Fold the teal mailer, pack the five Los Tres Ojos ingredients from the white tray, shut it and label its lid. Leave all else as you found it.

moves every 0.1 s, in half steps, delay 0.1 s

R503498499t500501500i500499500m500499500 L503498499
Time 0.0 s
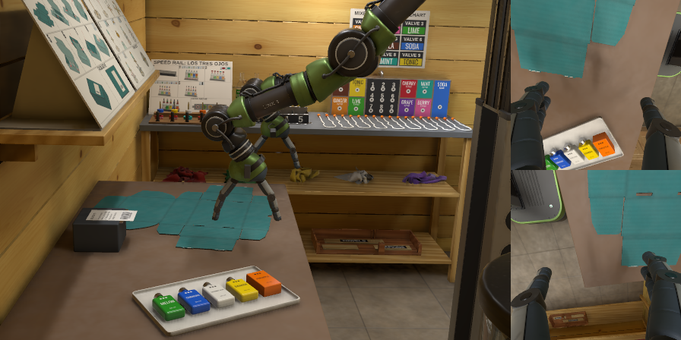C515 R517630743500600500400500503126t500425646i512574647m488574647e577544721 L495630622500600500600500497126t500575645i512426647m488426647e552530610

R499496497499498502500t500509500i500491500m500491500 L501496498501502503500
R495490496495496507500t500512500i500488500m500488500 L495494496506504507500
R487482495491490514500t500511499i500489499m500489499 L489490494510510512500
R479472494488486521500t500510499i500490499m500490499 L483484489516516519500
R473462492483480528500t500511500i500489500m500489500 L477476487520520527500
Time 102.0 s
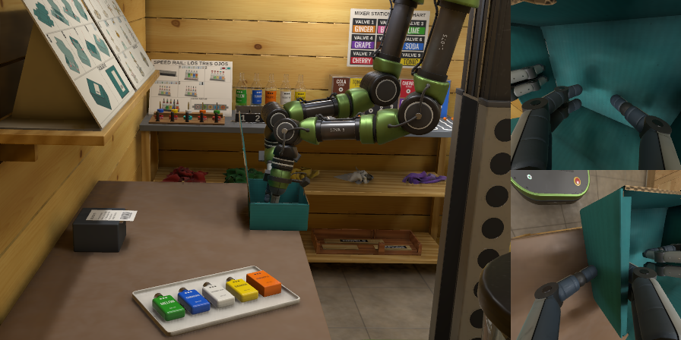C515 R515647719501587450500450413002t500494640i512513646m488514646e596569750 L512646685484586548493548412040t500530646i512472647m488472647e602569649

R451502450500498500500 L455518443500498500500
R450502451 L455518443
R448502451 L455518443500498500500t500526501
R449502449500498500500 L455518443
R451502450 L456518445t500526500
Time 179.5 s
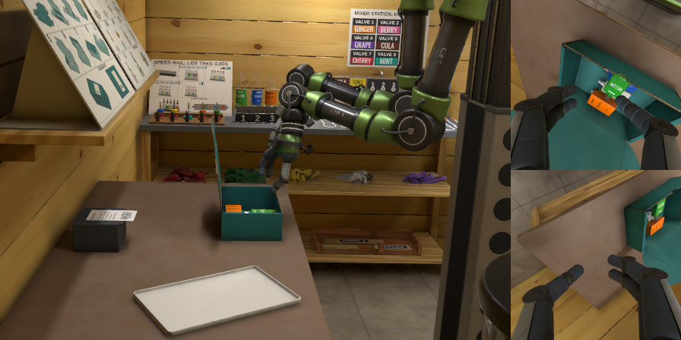C515 R519618752462584460481451415035t500473646i512525647m488525647e615577723 L513623677463590525530537412055t500537645i512465646m488465647e597575626

B488480500
hold
hold
hold
hold
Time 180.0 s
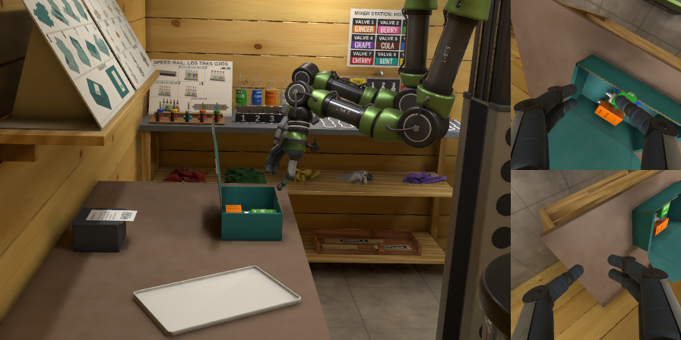C515 R523618758462584461481452414035t500473646i512525647m488525647e620577733 L516624683464590526531537413055t500537645i512465646m488465647e602575636

hold
hold
hold
hold
hold
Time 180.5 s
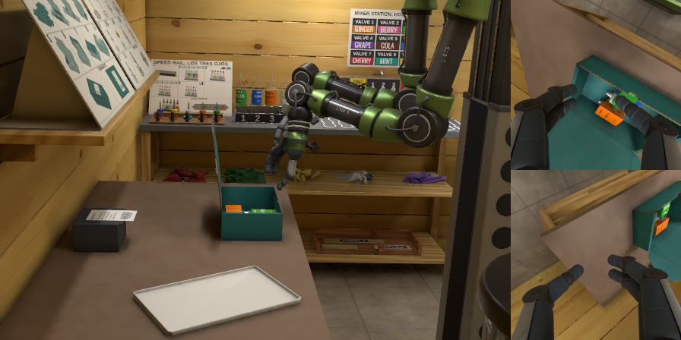C515 R523618758462584461481451415035t500473646i512525647m488525647e620577733 L516624684464590525531537412055t500537645i512465646m488465647e602575636

hold
R503492499e500494500 L503492499e500494500
R503480499e500482500 L503480499e500482500
R504468500e500470500 L504468500e500470500
R503468499e500468500 L503468499e500468500
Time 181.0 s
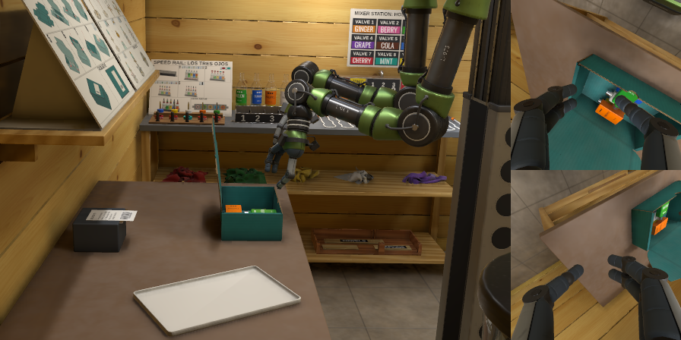C515 R522616758462584461481452415035t500473646i512525647m488525647e620576733 L516622683464590525531537412055t500537645i512465646m488465647e602574636

R503478499e500478500 L503478499e499478502
hold
hold
hold
R491494490493504497500t500501500i500499500m500499500 L497496486507494498500t500496500i500504500m500504500
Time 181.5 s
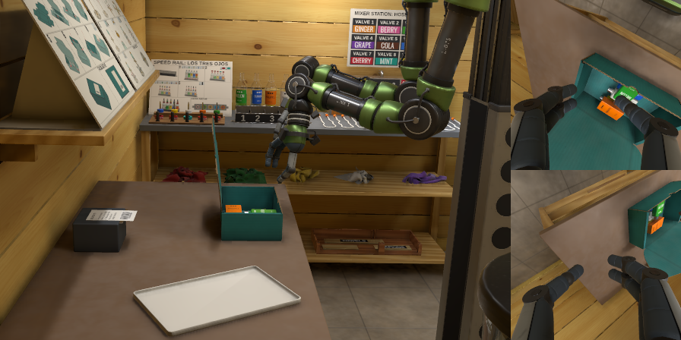C515 R523613758462584461481452415035t500473646i512525647m488525647e620572733 L516619683464590525531537412055t500537645i512465646m488465647e602570636

R480490480484508492500t500504499i500497499m500497499 L491492467514488497500t500490500i500505500m500505500
R459484461470514484500t500501500i500499500m500499500 L483488438524478494500t500495500m500505500
R442478444458520480500 L475484414533468491500t500495500i500505500m500505500
R429472433446526478500 L469480394542460490500t500496500i500505500m500505500
R423470426440528478500 L465476387547456490500i500505500m500504500
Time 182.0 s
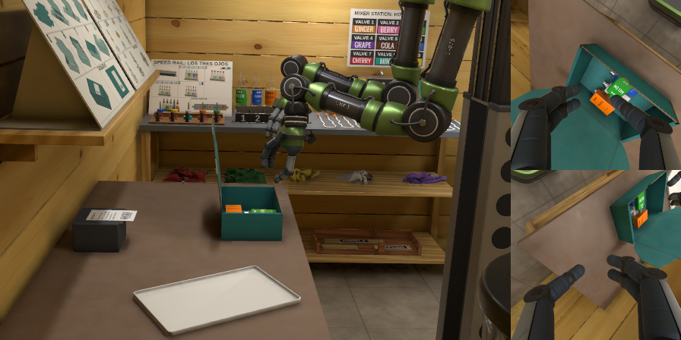C515 R515611751465579449469439427032t500475645i512524647m488524647e611572736 L513617673463587533544548424041t500529645i512471646m488471647e603571633

R424470425437530481500 L465476382550454491500t500497500i500502500
R424470425435530484500 L466476380550452491500t500499500i500502500
R425470427433530484500 L466476380551450494500i500501500
R427470428433530484500 L467476381551450494500t500501500
R428472430436530478500 L467476383551450495500
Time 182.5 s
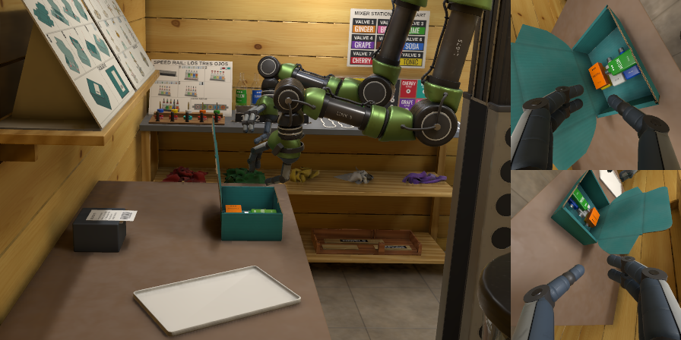C515 R499604735461555426448421469032t500475646i512524647m488524647e594570742 L505612649454574549567565465034t500526645i512474646m488474647e605571626

R430474431437530474500 L465476382549450495500
R432476432439528469500 L466478385549450495500
R435478433439526464500 L466480391550450493500
R443484436442522461500 L463482409549452488500
R450490441444518456500 L458484431549454482500
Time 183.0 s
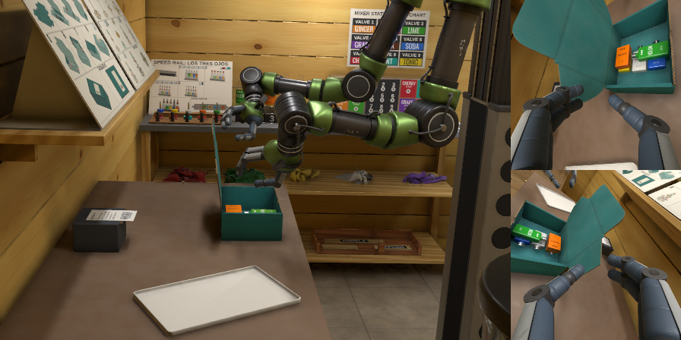C515 R484599720453529416429431516032t500475646i512524647m488524647e582566745 L497607625438557554574566516035t500527645i512475646m488474647e601570620

R457494443447512453500 L451490460550460474500
R463498450451508454500 L444494483551464468500
R474500460460504464500 L442498500551468466500
R483500472471502474500 L445498505548472469500
R491498484484500486500 L456498505539476476500
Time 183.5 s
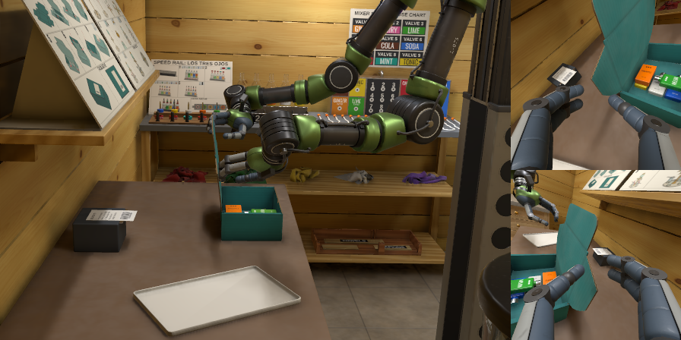C515 R475598709454513412415466540032t500475646i512524647m488524647e568559746 L485605619433550555574536557035t500527645i512475646m488474647e590567613

R498496493492500493500 L469498503528482483500
L484498503516488491500
R504498500
hold
hold
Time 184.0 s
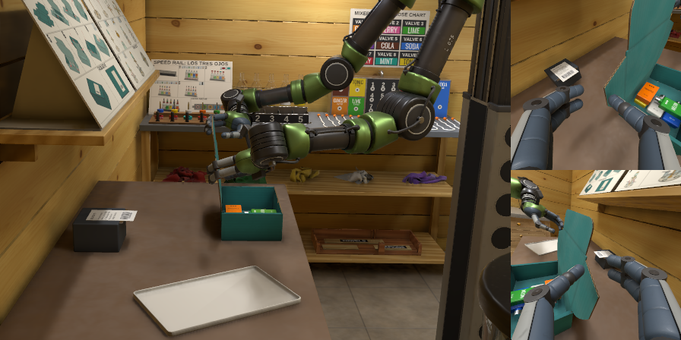C515 R474598707454511412413472542032t500475646i512524647m488524647e564557746 L480605619432548556570519569035t500527645i512475646m488474647e584564610

hold
hold
hold
L503498503
hold
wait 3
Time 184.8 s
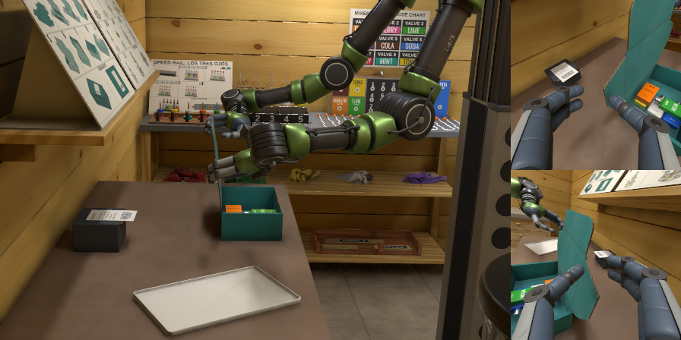C515 R474598707454511412413472542032t500475646i512524647m488524647e564557746 L480605620432548556570519569035t500527645i512475646m488474647e584565610

R502498488500498500500 L501502509
R501498475500494500500 L502506522
R500498455500490500500 L502512539
R498500442499488502500 L503516550
R497500433497486501500 L501516548
R495498432497486501500 L502514539
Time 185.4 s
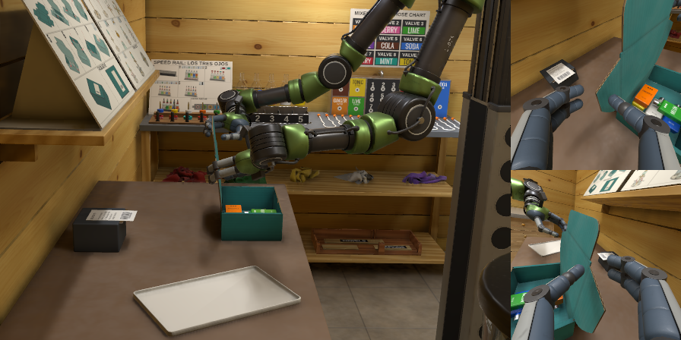C515 R474598701458511410412472538032t500475646i512524647m488524647e561556744 L480607625432548556570519569035t500527645i512475646m488474647e585565612

R496498441500486500500
R500498453500490500500 L502502511
R502498471
hold
hold
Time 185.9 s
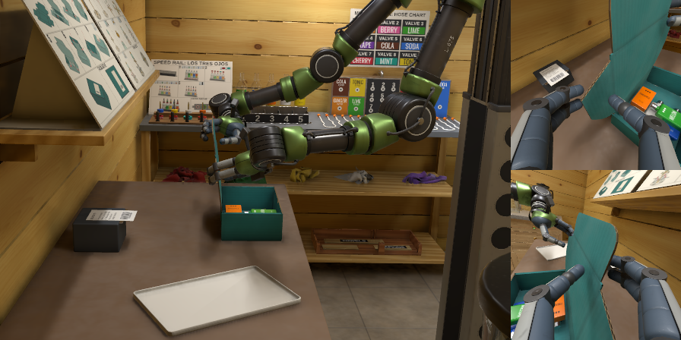C515 R473598689466509406409472530032t500475646i512524647m488524647e555551740 L479609630432548556570519569035t500527645i512475646m488474647e586566614

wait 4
R502496501
hold
hold
R504496501504496512500 L504498501t500495500i500504500m500505500
R504496500507492526500 L506498500
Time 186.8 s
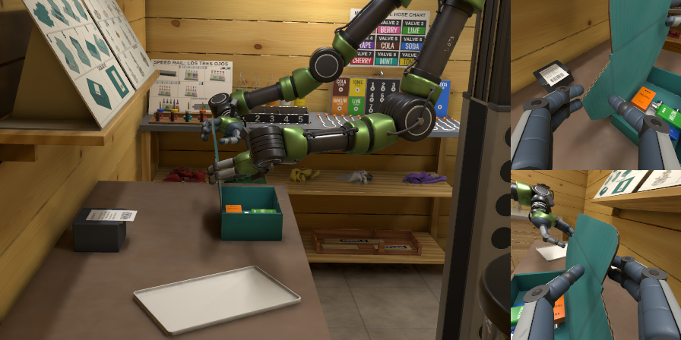C515 R473598689466509406409472530032t500475646i512524647m488524647e554551740 L480609630432548556570519569035t500527645i512475646m488474647e586566614

R505492498512488543500 L508498501500498500500t500495500i500504500m500505500
R506490496517486558500 L511498500t500495500i500504500m500505500
R510490495518486566500 L511498500t500495500i500504500m500505500
R517492496518486571500 L513498500t500495500i500504500m500506500
R520492497518488573500 L512498502t500495500i500504500m500500499
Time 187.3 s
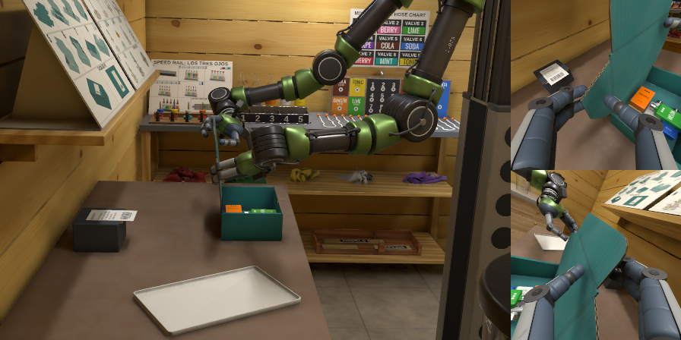C515 R474597688471508405420443520032t500475646i512524647m488524647e558553739 L481609630432548555569519569021t500519645i512480646m488481647e588566615

R525492496518490573500 L512498502t500495500i500504500
R527492497518490573500 L512498502t500495500i500504500
R529494498517492575500 L513498500t500495500i500504500m500499500
R527496495517494575500i500499500 L511500500t500495500i500505500
R527498495517498575500t500501500 L509500499t500495500i500505500
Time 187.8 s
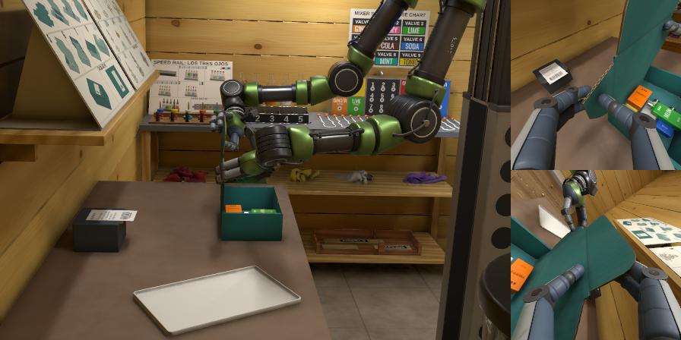C515 R478596688475506403460409505034t500474646i512525647m488524647e570561738 L483609630432548555569519569011t500512645i512486646m488481646e590567615

R525500496520498573500t500502500 L506498500t500501500i500505500m500499500
R523500496523498575500 L506498500t500501500i500505500
R521502495527498572500t500504499i500497499 Li500505500
R519502494528498573500 Lt500498499i500501499m500501500
R519504494531498571500t500505498 L504498501t500494497i500502498m500504499
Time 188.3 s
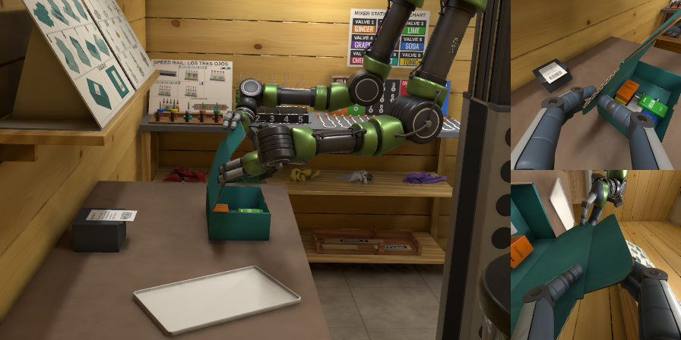C515 R483596687476507403511401490036t500472646i512526647m488524647e585568736 L484609630432548555569519569006t500510646i512493647m488479646e591567615

R519504494533498572500t500505498 L504498501t500491496i500504497m500507498
R517508494533496572500t500505499i500497500 L504498501t500494497i500504498
R515510495534494570500t500503499i500499500m500499500 Lt500495498
R515514495534492570500t500504499i500497500m500496499 Lt500494498i500505498m500507498
R513514494532492568500t500507498i500496499m500494498 Lt500493498i500506498m500508498
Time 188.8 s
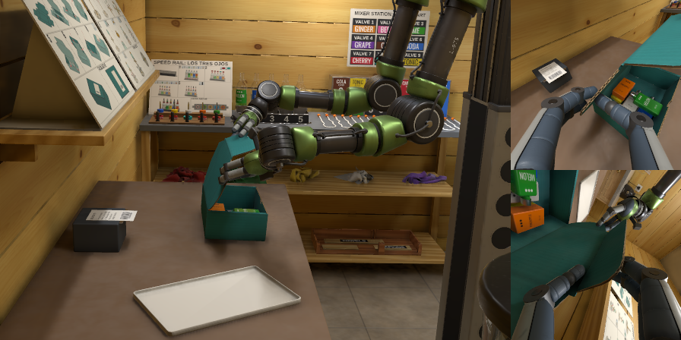C515 R486598686473515405558423472031t500476645i512524646m488524647e598571735 L484609630432548555569519569002t500507644i512494645m488480646e591568616

R512514496529492560500t500505499m500495499
R510512497522494549500t500501500i500499500m500499500 Lt500493497
R505506498512496524500t500499500i500501500m500502500
R500502500500500500500t500498500 Li500506497m500508497
R496494500487504472500i500501500m500503500 L499498502
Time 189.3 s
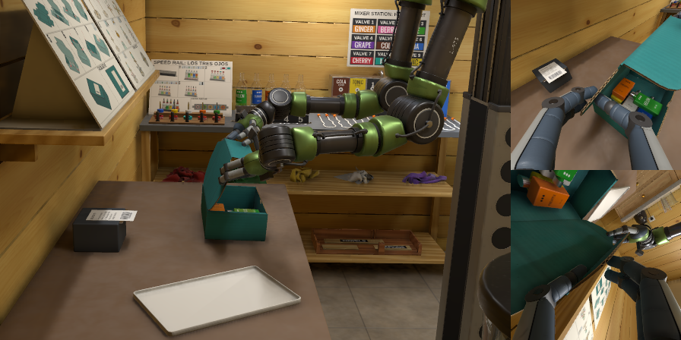C515 R488600685471522407583457464026t500478644i512523646m488520645e605572735 L484609630432548555570519569002t500506644i512494646m488481646e591568615

R489490502478506451500t500498501m500502501 L497498501
R487486501474508439500t500501500i500499500m500500501 L496498500
R484484503471510434500t500503499i500497500m500498500 L496496500
R483486504472510432500t500499501i500500501m500502501 L496496500t500496498m500506498
R483488504470510431500i500501501 L497496501t500497499i500505498m500504499
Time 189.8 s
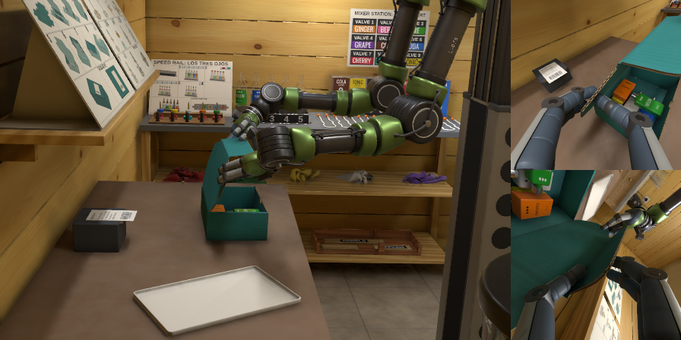C515 R485598685473517405563428469028t500478644i512523646m488522646e598571735 L483609630432548555570519569001t500506644i512494646m488482646e590567615

R483490506470508431500t500497501 L497498501
R483492506471506429500m500501500 L497498503
R482494508473504430500 L495498502
R483494511473504430500 L496498500
R486496520475506431500 Li500507497
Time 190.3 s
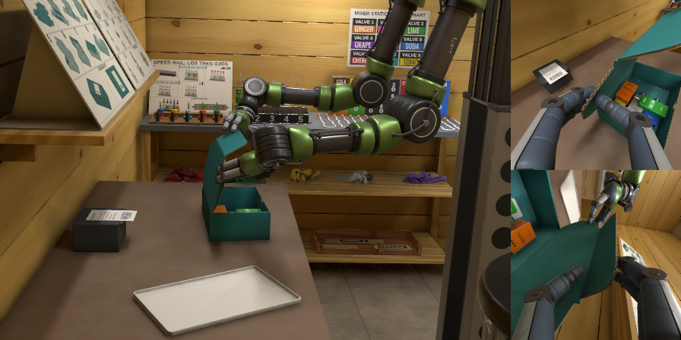C515 R481596686474510404516402485032t500475645i512525647m488524647e585568736 L482609630432548555570519569002t500507644i512493646m488483645e589567615

R487498529475508429500 L498498499
R489498541477510430500
R493500548479510430500 L499496502
R497500559479514430500
R503502567478520432500
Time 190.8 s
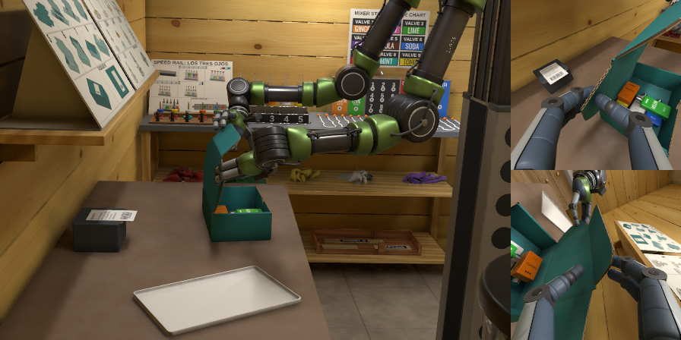C515 R478596693472507404465406503032t500475645i512524647m488524647e573563739 L481609630432548555569519569001t500507644i512493646m488483645e588567615

R506502575478526434500 L502498501
R511504574479532437500
R506508564486536439500 Li500509496m500502500
R502514552493540440500
R498518540501542441500
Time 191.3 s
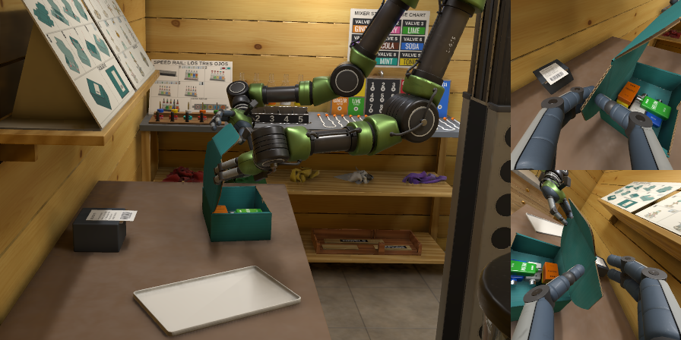C515 R478597707457510410429435526032t500475645i512524647m488524647e572562744 L481609630432548555569519569001t500507644i512493646m488484645e588567615

R494520532503544439500 L502498501
R494522528507546441500
R493522525506544443500
R494520521506538449500
R496514518504530461500
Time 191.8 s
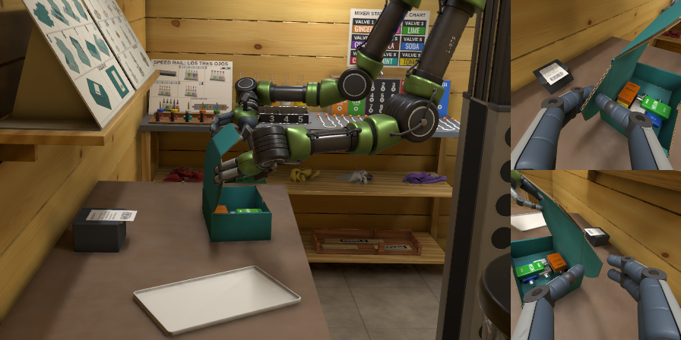C515 R476602715441535427420468550032t500475645i512524647m488524647e579565744 L481609630432548555569519569001t500507644i512493646m488484646e588567615

R498508510503518475500
hold
R501500503
hold
hold
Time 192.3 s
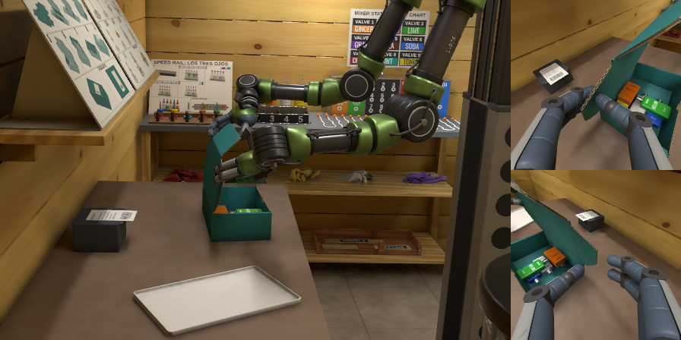C515 R475605717439548437422481560032t500475645i512524647m488524647e579565744 L481609630432548555569519569001t500507644i512493646m488484646e588566615

hold
R496502488500498500500
R490506475500496500500
R480514456500492500500
R474518443500490500500
R474518443500490500500
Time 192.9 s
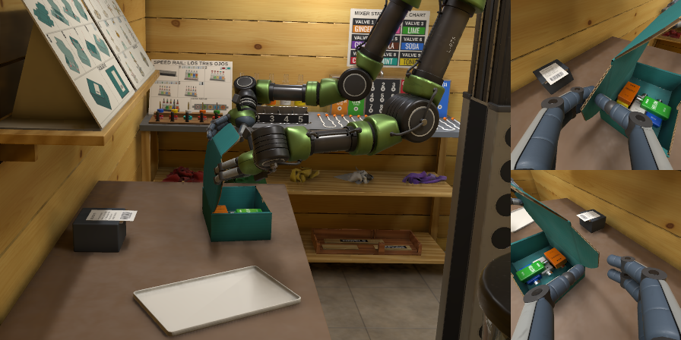C515 R473606714441548435421481559032t500475645i512524647m488524647e577564743 L481609630432548555569519569001t500507644i512493646m488484646e588567615

R479514454501492498500
R489508472
R496502488500498500500 L504496501500500500500
hold
hold
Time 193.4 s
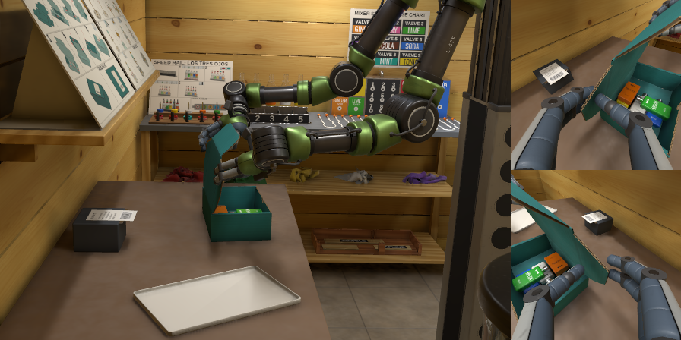C515 R469609705444548432418482554032t500475645i512524647m488524647e570561741 L481609630432548555569519569001t500507644i512493646m488484646e588567615

L502498501
hold
Rt500505500i500494500m500495500
hold
Rt500505500i500494500m500495500
Rt500505500i500494500m500494500
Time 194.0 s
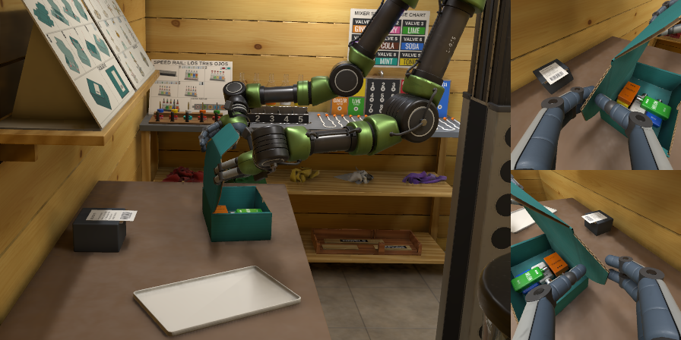C515 R469609705444548432418482554025t500478645i512520647m488521647e570561741 L481609630432548555570519569001t500507644i512493646m488484646e588566615

Rt500505500i500494500m500494500
Rt500505500i500494500m500494500
R503498499t500505500i500494500m500499500
Rt500505500i500494500m500500499
Rt500505500i500494500
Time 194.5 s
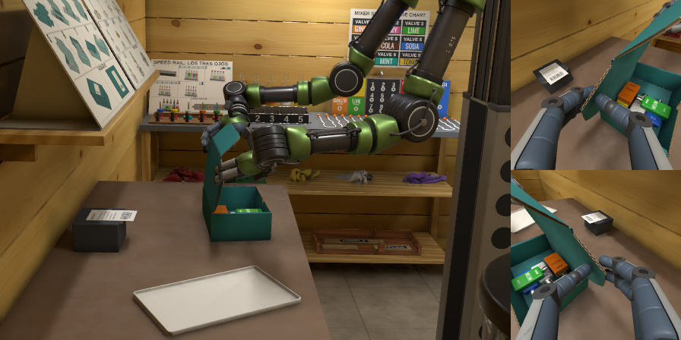C515 R469609705444548432418482554011t500486645i512512647m488515647e570561741 L481609630432548555570519569001t500507644i512493646m488484646e588566615

Rt500505500i500494500
Rt500501499i500498499m500497499
Rt500504497i500496497m500493498
Rt500508496i500494496m500490497
Rt500510496i500494497
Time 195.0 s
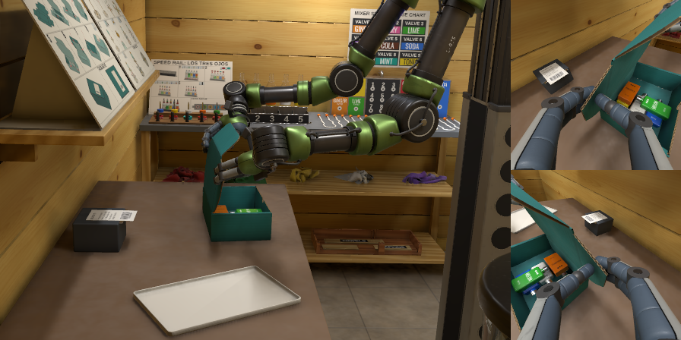C515 R469609705444548432418482554004t500489645i512506646m488515646e570561741 L481609630432548555570519569001t500507645i512493646m488484646e588566615

Rt500509496
hold
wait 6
R509498499499504497500 L506498502500496500500
R523498496498512495500 L511500504501488498500
R536500490498522495500 L520502510503478497500
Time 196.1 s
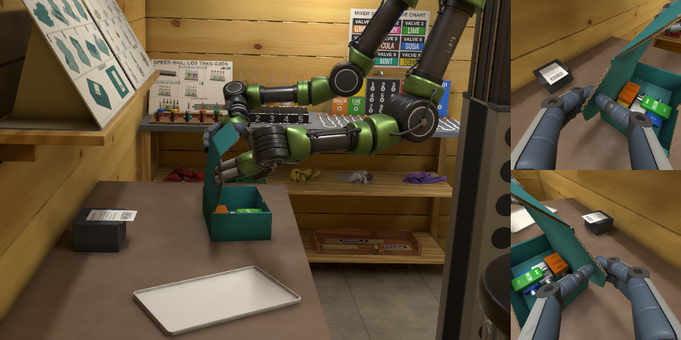C515 R469609705444548432418482555002t500490644i512506646m488514646e570561741 L481609630432548555569519570001t500507645i512493646m488484646e588567615

R545502483496534494500 L529504513505466493500
R545502476496542494500 L534504519507460494500i500510495
R540502472496546494500t500505498i500494497m500491496 L531504525506454496500t500496499i500512494m500503499
R535500470495548496500 L527504531506454496500m500505498
R532500467495548496500t500502500i500491496m500489496 L523504536505454498500i500515493m500506498
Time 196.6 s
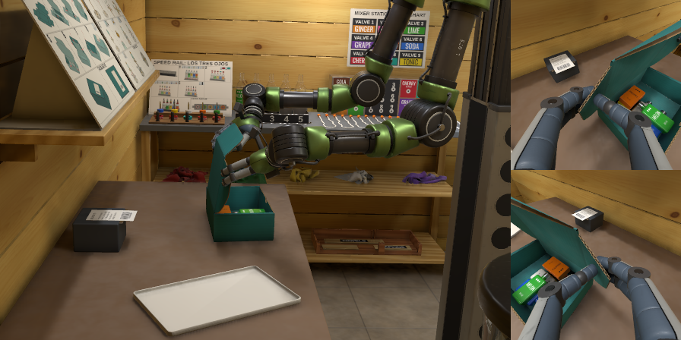C515 R476610703432550447433486573000t500495642i512507646m488515646e588568738 L485610632422550539552514584000t500504644i512492646m488482646e602571620

R528502466494548498500 L518504537505454498500i500515493
R525504462494548498500i500488495m500494498 L518506539505454498500i500513494m500502500
R525508462494546498500m500497499 L515506540505452498500t500497499m500499500
R528514464494542498500 L514508544505454498500t500498499m500502499
R538526473496532499500t500504498i500489496m500499500 L514512544504456500500
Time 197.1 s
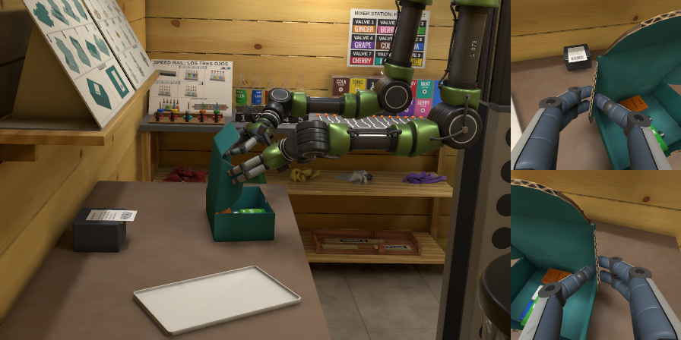C515 R481610697419551471462491592000t500493644i512509647m488509645e605572735 L489610638415551513520510597000t500505644i512490647m488487645e618572625

R550544487497520501500 L517516540504462500500
R556562499497508503500t500504498i500490496m500498499 L528526534504472501500
R556576510497496507500 L544540525503484503500t500495498
R549576516497488509500i500487495m500497499 L553554513500496506500
R537566520498484510500 L556566504499504508500
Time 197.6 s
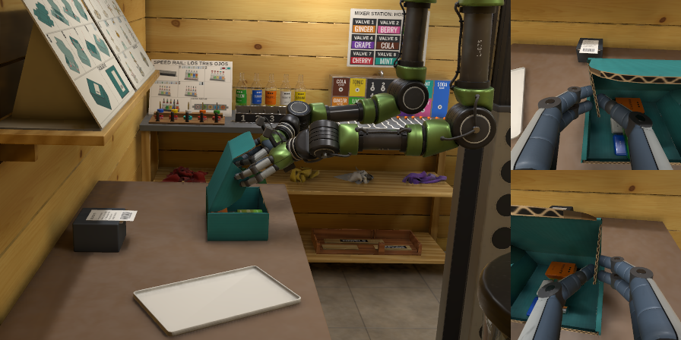C515 R490618695414549482476493597000t500493644i512511647m488508644e617572736 L493615644414551492495507600002t500508645i512489647m488488644e627572624

R522546515499484508500i500486494 L548564497498512510500i500515493
R512526509 L534558494498516510500t500494497i500516493
Ri500489496m500499500 L522540493499516508500i500516493
L514526497
hold
